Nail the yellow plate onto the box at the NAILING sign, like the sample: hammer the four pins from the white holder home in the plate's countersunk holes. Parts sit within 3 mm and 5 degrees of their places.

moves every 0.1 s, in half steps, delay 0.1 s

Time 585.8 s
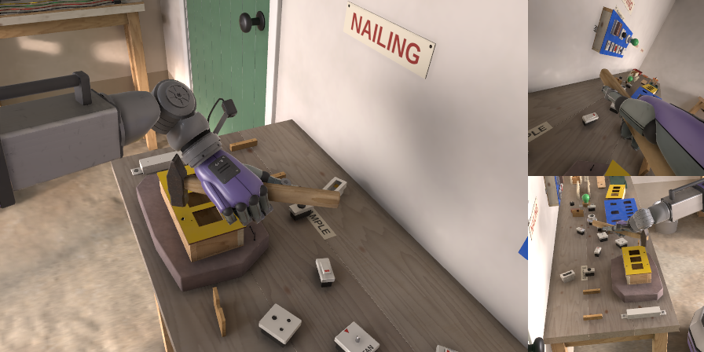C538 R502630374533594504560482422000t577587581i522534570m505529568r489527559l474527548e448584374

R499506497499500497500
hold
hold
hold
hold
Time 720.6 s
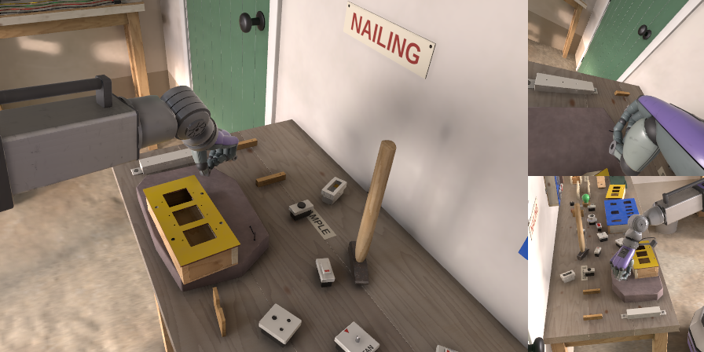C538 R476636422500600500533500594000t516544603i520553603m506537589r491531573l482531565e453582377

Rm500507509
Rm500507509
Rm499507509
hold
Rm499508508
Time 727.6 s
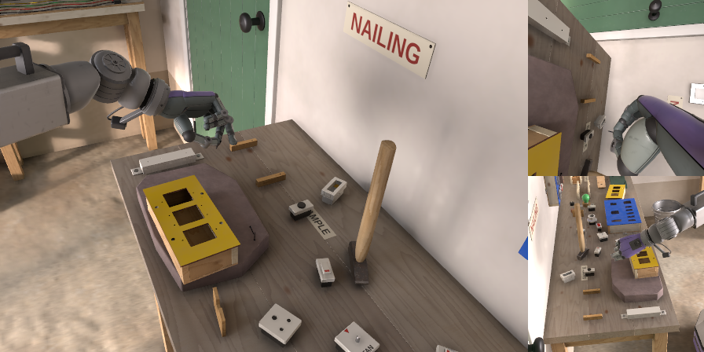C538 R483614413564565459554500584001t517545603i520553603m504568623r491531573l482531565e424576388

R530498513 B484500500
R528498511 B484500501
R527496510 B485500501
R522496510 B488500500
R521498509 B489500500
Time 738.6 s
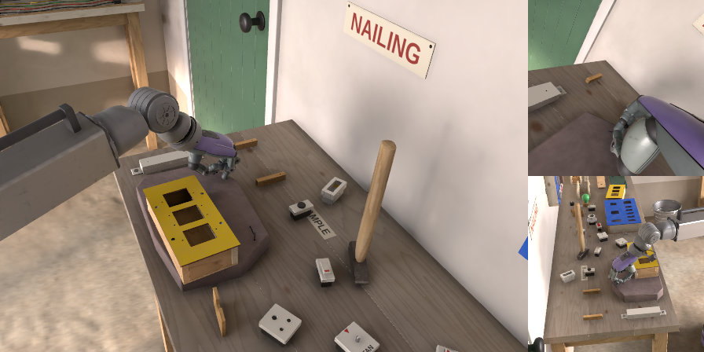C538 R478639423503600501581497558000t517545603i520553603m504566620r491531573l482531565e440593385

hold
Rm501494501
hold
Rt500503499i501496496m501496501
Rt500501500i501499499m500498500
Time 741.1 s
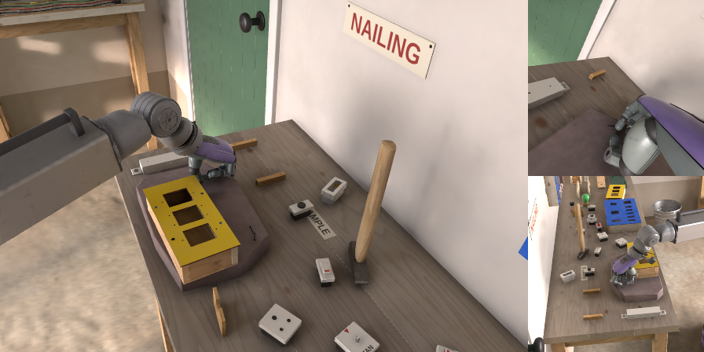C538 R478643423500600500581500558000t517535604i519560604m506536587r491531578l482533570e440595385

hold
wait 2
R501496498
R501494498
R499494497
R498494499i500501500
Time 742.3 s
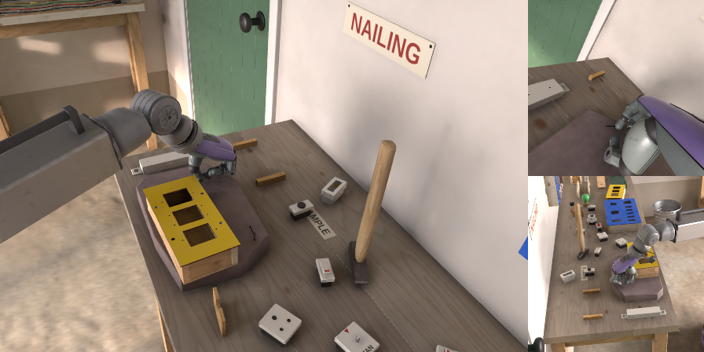C538 R478642423500600500581500558000t517535604i519562605m506536587r491531578l482533570e440594385

hold
hold
R498496499
R498490499
R499482497
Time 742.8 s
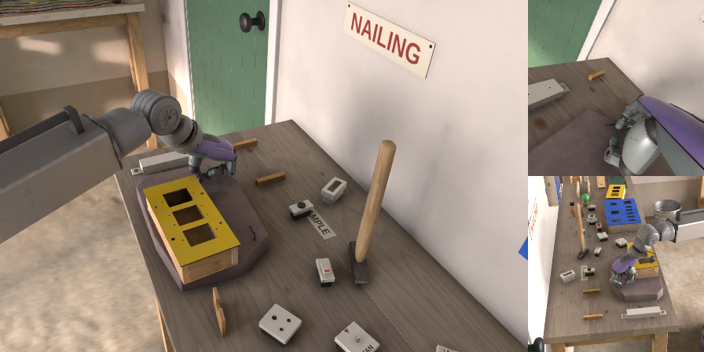C538 R478642423500600500581500558000t517535604i519562605m506536587r491531578l482533570e440594385

R499476497t500501500
R499478497
R498484499
hold
R499496497
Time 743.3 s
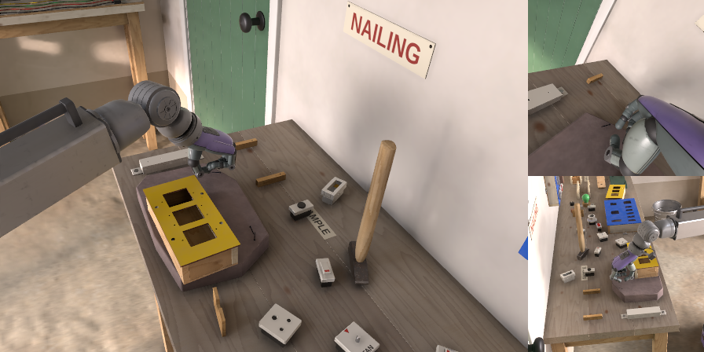C538 R478638423500600500581500558000t518536604i519562605m506536587r491531578l482533570e440591385

hold
hold
hold
hold
hold
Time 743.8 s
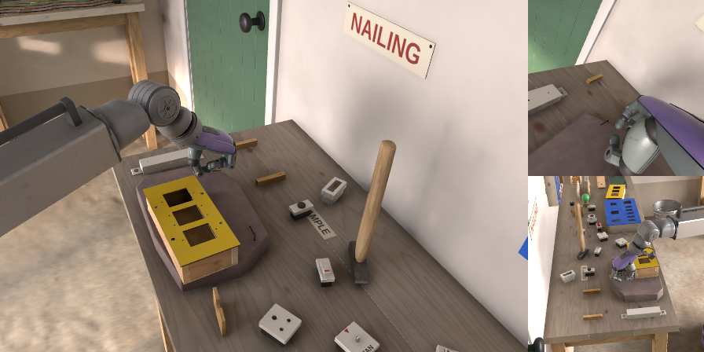C538 R478637423500600500581500558000t518536604i519562605m506536587r492531578l482533570e440591385

hold
hold
hold
hold
hold
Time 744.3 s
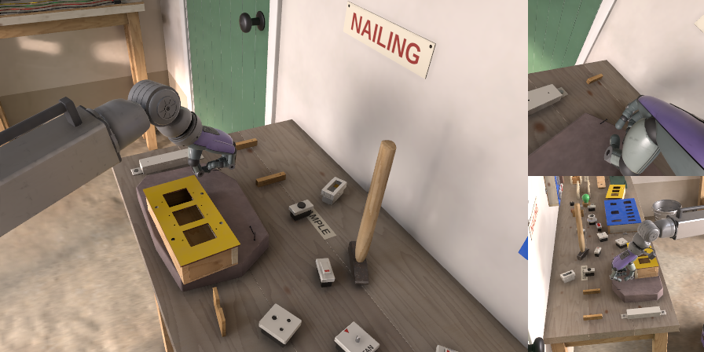C538 R478637423500600500581500558000t518536604i519562605m506536587r491531578l482533570e440591385

hold
hold
R499494497500492500500t500501500
R499490497500484500500t500500499i500500499
R499484497500474500500t501504497i501496497m500499497r500500497l501499499
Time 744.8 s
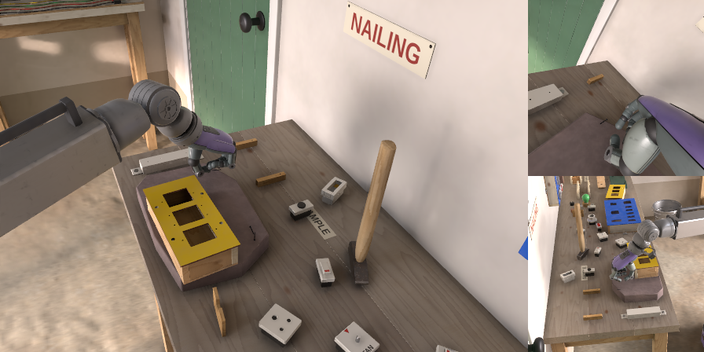C538 R478637423500600500579500561000t518536604i519562605m506536587r491531578l482533570e441591385

R500482500500466500500t500501500i500499500m500500499r500500499l500500501
R500484500502462501500t500502499i500499499l501500500
R501488503502462501500t500505498i500496498m500499497r500499496l501500498
R500494507502462501500t500498501i500502501m500500501r500500501l500500501
R502498511500462500500t500501500i500499500m500499500r500500499l501500500
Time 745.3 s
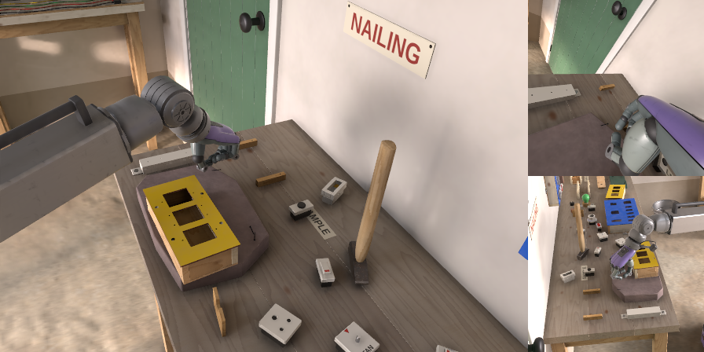C538 R478634424500600500558500581000t518540602i519558602m506535584r492531576l482532568e446588381

R502500511500462500500t500497502i500502502m500501503r500501502l500501502
R501498513500462500500t500501500i500499500m500500501r499500500
R500498512502464501500t500503498i500497498m500499497r500499496l501500498
R501500513502464501500t500498501i500501501m500501501r499500500l500500501
R502500511500462500500i500502501m500501501r500500501
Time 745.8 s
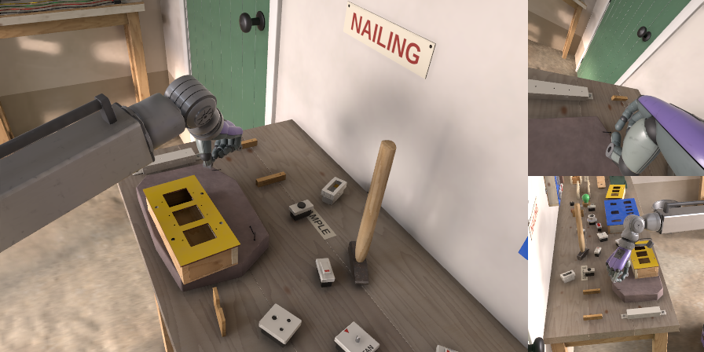C538 R478634427500600500529500596000t518540602i519558603m506535585r491531576l482532569e454588382

R502498511500462500500
R501498513500462500500
R500500512502462501500
R500510507502462501500
R501518503500464500500
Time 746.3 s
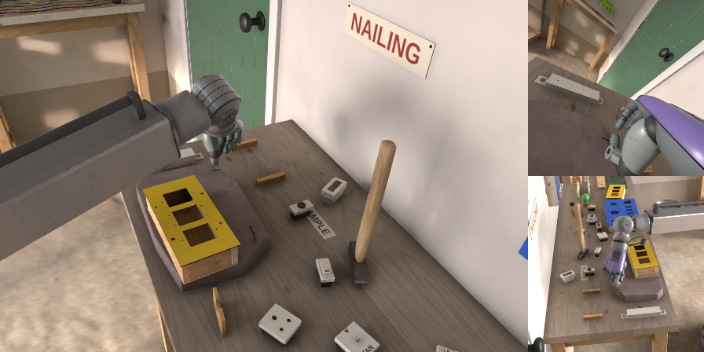C538 R479635431500600500496500600000t518537604i519561604m506536586r491531578l481532570e464588386

R500520500500470500500
R498516499500478500500
R501508496500488500500
hold
hold
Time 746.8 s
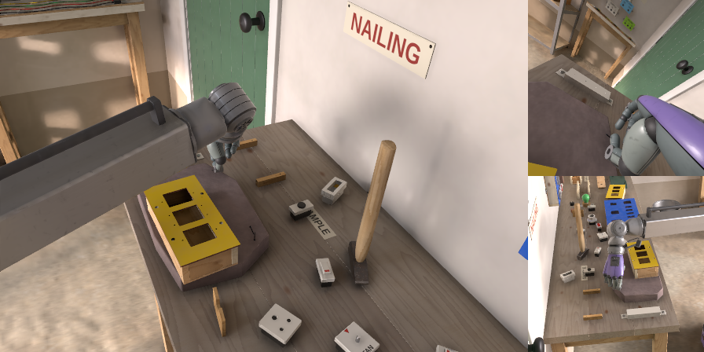C538 R479639431501600500477500597000t518537604i519561604m506536586r491531579l481532570e470592388

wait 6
R498496499
hold
hold
hold
R497504498
R497508498
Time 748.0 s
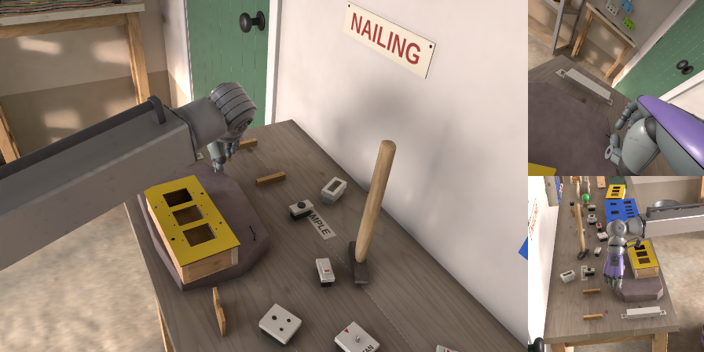C538 R479639431501600500477500597000t518537604i519561604m506536586r491531579l481532570e470592389

R497512498
R499510497
R499508497
hold
hold
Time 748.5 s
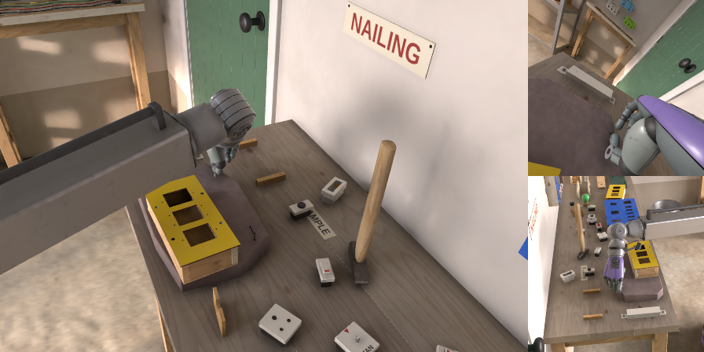C538 R478642431500600500477500597000t518537604i519561604m506536586r491531579l481532570e469594388

hold
R499498497
R499500497
R499502497
R498504499
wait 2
R499498497t500501499
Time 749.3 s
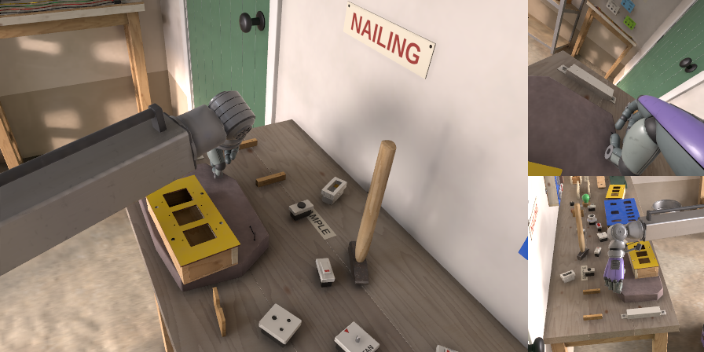C538 R478643432500600500477500597000t518537604i519560604m506536586r491531579l481532570e469595389

Rt500504498i500499499m500499499r500500498l501500499
Rt500506497i500496498m500498496r500499496l502499496
Rr500499496
R499500497i500496498m500498496r500499496l502499496
Rt500495503i500502502m500501503r500501502l500501502
R499502497m500501503l500501502
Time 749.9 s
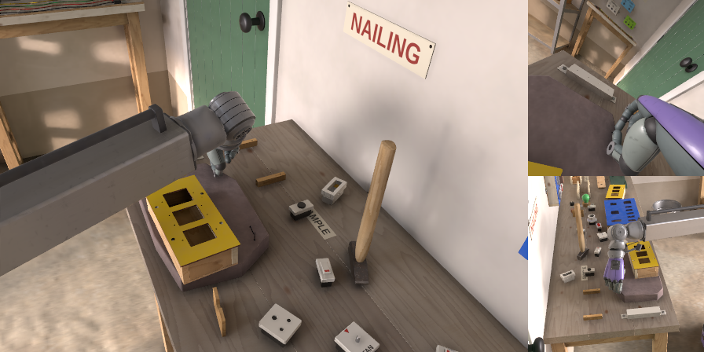C538 R478644431500600500477500597000t518543601i519556602m506534582r491530575l483531566e469596389

R499502497
R499504497t499495503i499502502m500501502l500501502
Rt500495503l500501502
Rt500495503
Rt500495503l500500502
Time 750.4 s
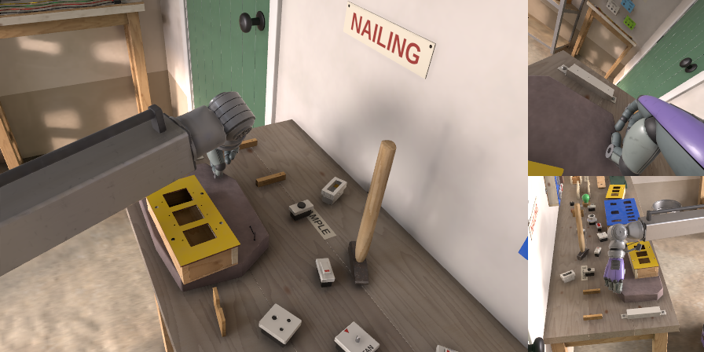C538 R478644431500600500477500597000t517538602i519558603m507536586r491532578l482532569e469596388

Ri499503502
Rt500497503i499503503
hold
Ri499504503
Rt500499502i499502502
R499504497t501500500i500499500
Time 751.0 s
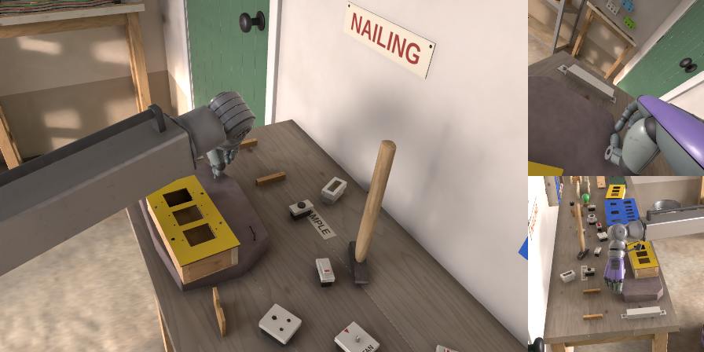C538 R478643431500600500477500597000t517537604i519557603m507536587r491532579l482532570e469596389

Rt501503499i501497499m500500498r500499497l501500498
R501502498t501504498i501496498m500498496r500499496l501499496
Rm500498496
R499500497t500502500i499500500m500498496r500499496l501499496
R499500497m500498496r500499496l501499496
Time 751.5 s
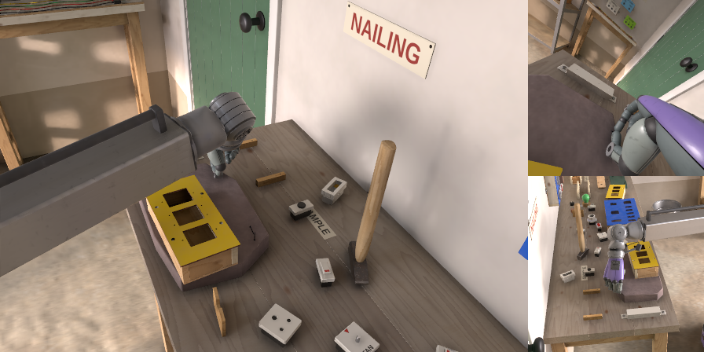C538 R479644431500600500477500597000t518540602i520554602m507534583r491531575l483531566e469596389

R498502499t500499501i500502501m500499497r500499496l501500497
R498502499m500500498l500501500
Ri500503502m500501501r500500499l500501502
Rt500498502r500500501l500501504
Ri499503502m500501503r500500502
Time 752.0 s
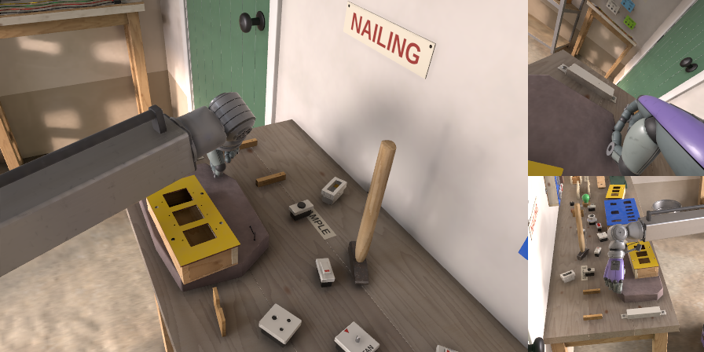C538 R478644431500600500477500597000t518541602i520555601m507534580r492530572l483531564e469596389

Rm500501503l500500504
Rr500501501
Rm500501502r500501501
Rl500501502
Rt500501501i500498500
Rt501503499i501496499m500499497r500499496l501500498
Rt501504499i501495499m500498496l501499496
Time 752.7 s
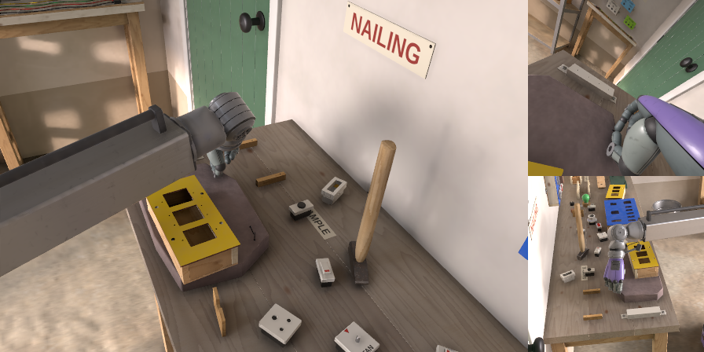C538 R478644431500600500477500597000t518541602i520555602m507535584r492531576l482532568e469596389

Rm500498496r500499496
R499502497t500504499i500496498m500499496r500499496l501500496
R499504497m500499496r500499496l501500496
Rm500499496r500499496l501500496
Rm500499496r500499496l501500496
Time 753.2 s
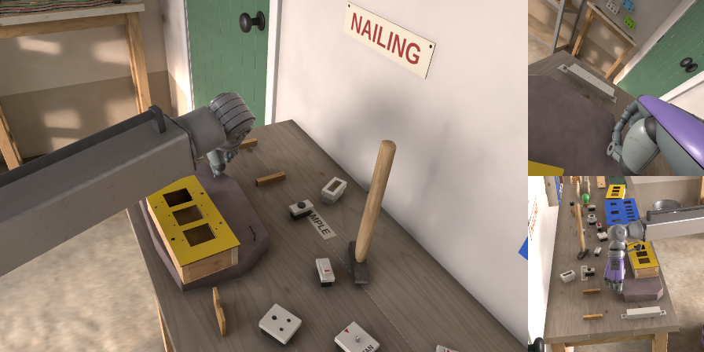C538 R478644431500600500477500597000t517542602i520552601m507533578r492530571l483531562e469596388

R501502498t501504499m500499496r500499496
Rm500499496r500500496l500500497
Rm500500497r500500496
R499504497m500500497
Rt500502500i500498499m500501499r500501498l501500501
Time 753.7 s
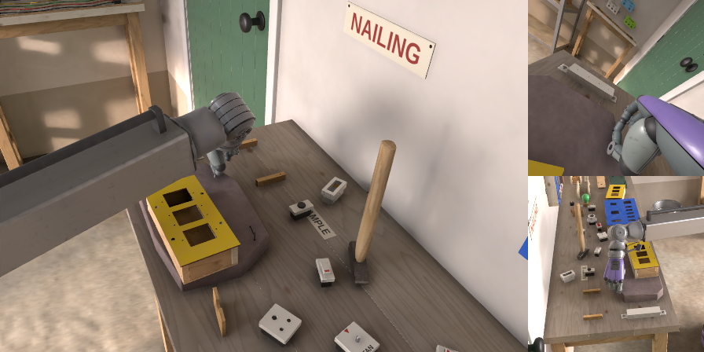C538 R478644431500600500477500597000t518542602i520552601m507532572r492529565l483531557e469596388

Rm500501501r499501500l501500503
Rm500501503r499501501l501500504
Rm500501503r499500501l500500504
Rm500500503r500500501
R499498497
R501496498l501500502
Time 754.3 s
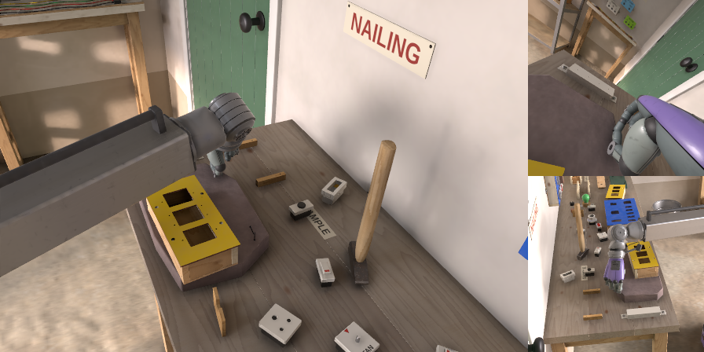C538 R478644431501600500477500597000t518542602i520552601m507533575r492529568l483531560e469596388

R500494500
R498490499501498503500
R499486497
hold
R499494497t501503499
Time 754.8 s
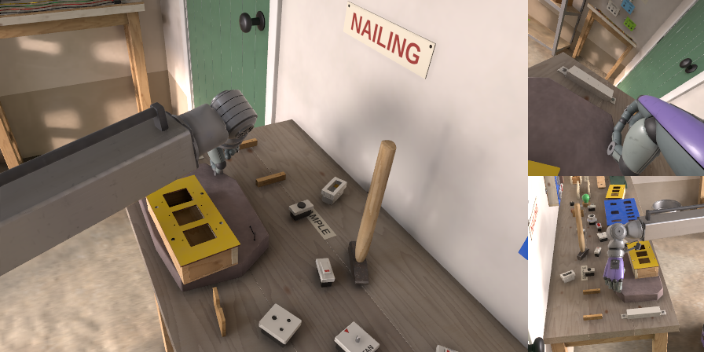C538 R478642431499600500476500597000t517542603i520552602m507533575r492529568l483531560e470595389

Rt501504498i501497498m500500499r500500498l501500500
Rt501505498i501496498m500500498r500500497l501500499
Rm500500497r500500496l501500498
Rm500500497
Rm500500497r499500496l500500499
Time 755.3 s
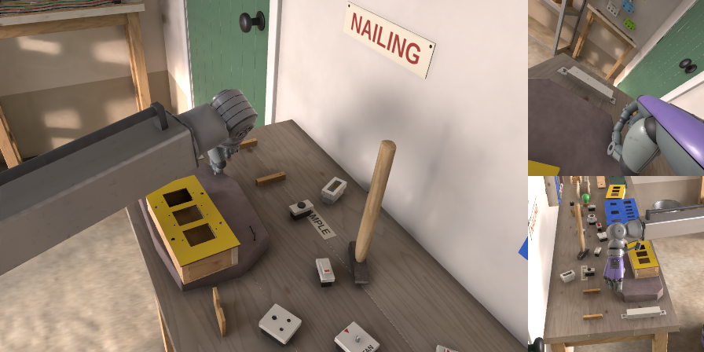C538 R478642431499600500476500597000t517542603i521552602m507533573r492529566l483531558e470595389

hold
Rl500500499
Rm500500499r500500498
hold
hold
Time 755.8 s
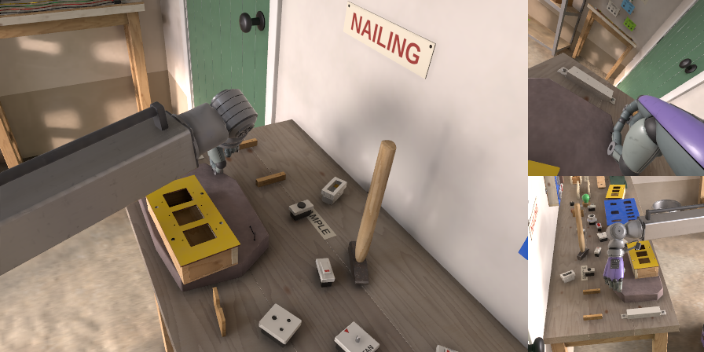C538 R478642431499600500476500597000t517542603i521552602m507533570r492529564l483531556e470595389

hold
R499492497
R501488498501502498500t501503498i500497498m500500502r500500501l501500502
R507490500t501499499i500502500m500501508r499501507l500500505
R513494502t500496501i499506502m499501513l500501511
R516496501t500495501i499507502m499502512r499502511l500501508
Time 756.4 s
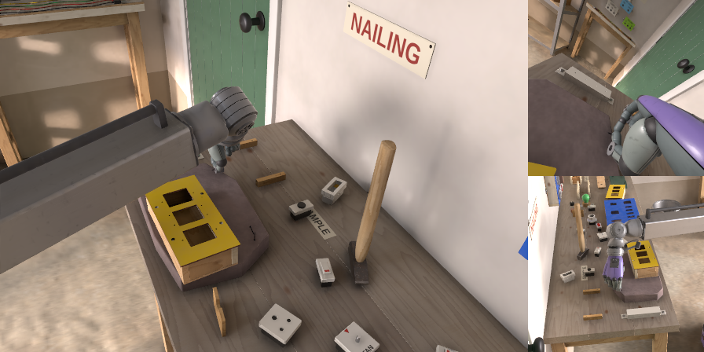C538 R479641432500600500477500597000t518541603i520553602m507533575r492529568l483530559e470594389

R512498500m499503509
R506498499t500498500i499502500m500503505l500501502
Rr500501502l500501505
hold
hold
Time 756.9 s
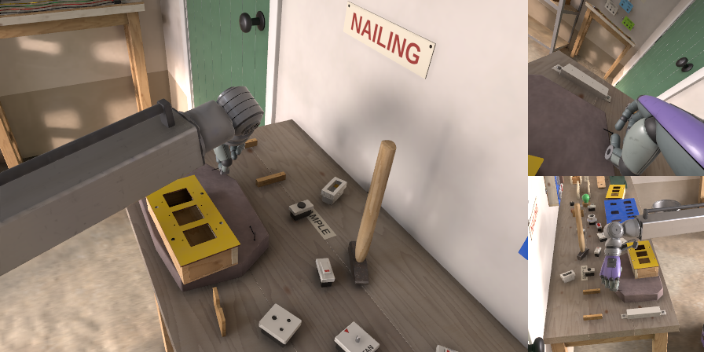C538 R481641432500600500477500597000t517537604i519559603m506536586r491531577l482532568e473594389

hold
hold
Rt500501500
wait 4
R498498499500496500500
R496500499500492500500
R493500500500490500500
R492500502500490500500
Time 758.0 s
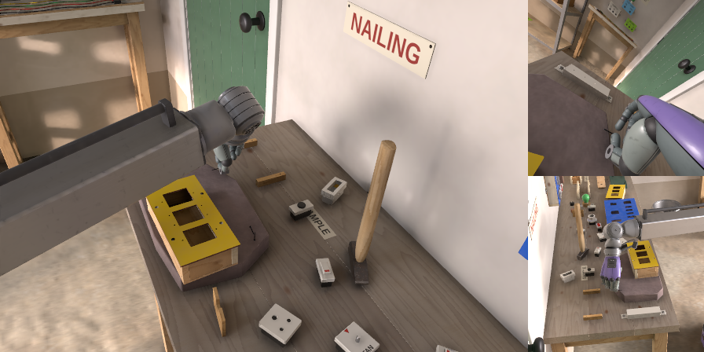C538 R481642432500600500474500596000t518538604i519559603m506537587r491532578l482532570e473594390

hold
hold
R499498497
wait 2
R499500497
R499502497
R499502497
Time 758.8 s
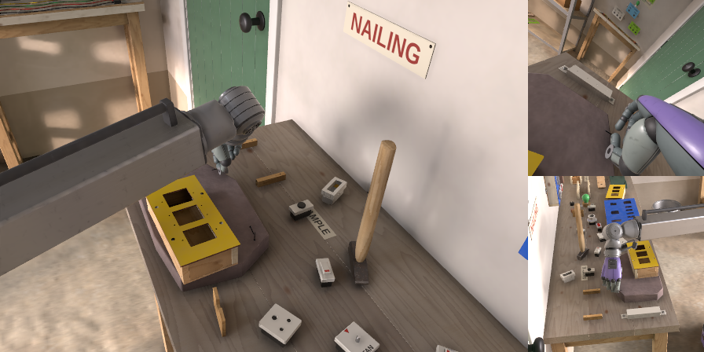C538 R480642433500600500470500595000t518538604i519559603m506537587r491532578l482532570e473594391

R499502497
R499504497
hold
R498500499
hold
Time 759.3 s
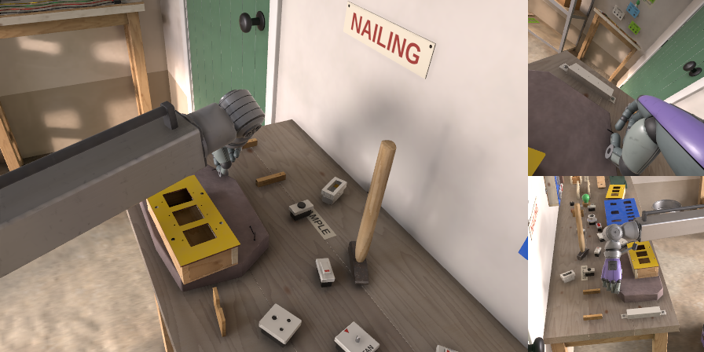C538 R480643433500600500470500595000t518538604i519559603m506537587r491532578l482532570e473595391

hold
R499498497
hold
Rt500499501
hold
hold
R499502497
R499504497
hold
hold
Rt500498502
hold
Rt500498503
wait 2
Rt500502502i500498500
Rt500503501i500497500
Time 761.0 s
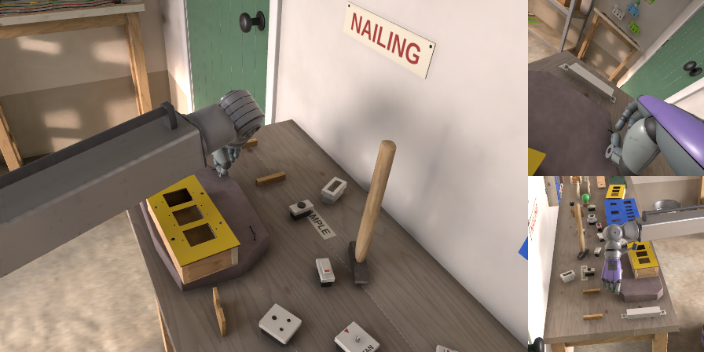C538 R480644433500600500470500595000t517538603i519559603m506537587r491532578l482532570e473596391

Rt500503501i500497500
Ri501496499
hold
Rt500501501
Rt500501501i500498499
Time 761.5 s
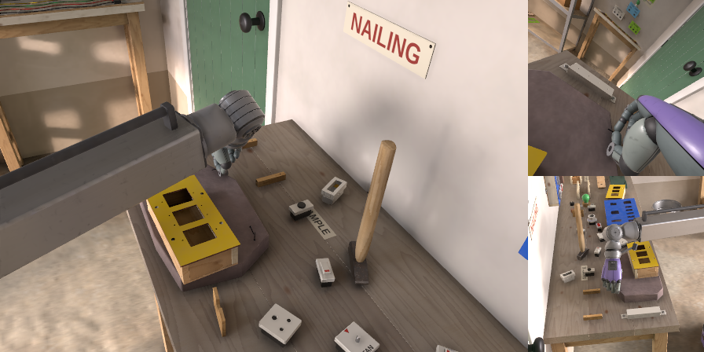C538 R480644433500600500470500595000t517541603i520555603m506537587r491532578l482532570e473596391

Rt500502501
hold
hold
Rt500502501
hold
